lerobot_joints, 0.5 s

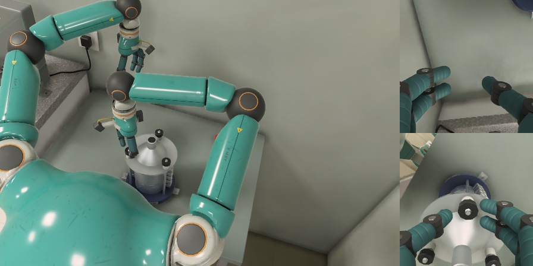R joints 140 35 -74 112 117 -89 62, 307 56 216, 3 -4 -100, 69 72 -1, 32, tips 0 -25 145, 12 24 147, -12 24 146. L joints 129 61 -76 78 -73 105 -137, 560 186 264, 0 0 -100, -100 9 0, 37, tips 0 28 146, 12 -27 146, -12 -26 146. Torso joints 394. Base. Camera -238 -270 999, 65 15 -74, 35 -93 12
{"right_j1.pos": 140.0, "right_j2.pos": 34.9, "right_j3.pos": -73.7, "right_j4.pos": 112.1, "right_j5.pos": 116.8, "right_j6.pos": -88.9, "right_j7.pos": 61.9, "right_grip.pos": 26, "right_thumb_x.pos": 0.0, "right_thumb_y.pos": -25.4, "right_thumb_z.pos": 145.4, "right_index_x.pos": 11.5, "right_index_y.pos": 24.2, "right_index_z.pos": 146.8, "right_middle_x.pos": -11.5, "right_middle_y.pos": 24.0, "right_middle_z.pos": 146.4, "left_j1.pos": 128.8, "left_j2.pos": 61.2, "left_j3.pos": -75.9, "left_j4.pos": 78.2, "left_j5.pos": -72.6, "left_j6.pos": 104.6, "left_j7.pos": -137.0, "left_grip.pos": 29, "left_thumb_x.pos": 0.0, "left_thumb_y.pos": 27.6, "left_thumb_z.pos": 145.5, "left_index_x.pos": 11.5, "left_index_y.pos": -26.9, "left_index_z.pos": 146.4, "left_middle_x.pos": -11.5, "left_middle_y.pos": -26.3, "left_middle_z.pos": 146.3, "t1.pos": 393.7, "forward.pos": 0.0, "left.pos": 0.0, "turn_left.pos": 0.0}

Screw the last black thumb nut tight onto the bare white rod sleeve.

{"right_j1.pos": 133.7, "right_j2.pos": 32.8, "right_j3.pos": -66.7, "right_j4.pos": 111.8, "right_j5.pos": 112.8, "right_j6.pos": -95.7, "right_j7.pos": 1.5, "right_grip.pos": 26, "right_thumb_x.pos": 0.0, "right_thumb_y.pos": -24.9, "right_thumb_z.pos": 145.6, "right_index_x.pos": 11.5, "right_index_y.pos": 24.0, "right_index_z.pos": 146.9, "right_middle_x.pos": -11.5, "right_middle_y.pos": 23.7, "right_middle_z.pos": 146.2, "left_j1.pos": 128.8, "left_j2.pos": 61.3, "left_j3.pos": -75.9, "left_j4.pos": 78.2, "left_j5.pos": -72.6, "left_j6.pos": 104.6, "left_j7.pos": -137.0, "left_grip.pos": 30, "left_thumb_x.pos": 0.0, "left_thumb_y.pos": 27.1, "left_thumb_z.pos": 145.6, "left_index_x.pos": 11.5, "left_index_y.pos": -26.9, "left_index_z.pos": 146.1, "left_middle_x.pos": -11.5, "left_middle_y.pos": -26.7, "left_middle_z.pos": 146.2, "t1.pos": 393.5, "forward.pos": 0.0, "left.pos": 0.0, "turn_left.pos": 0.0}
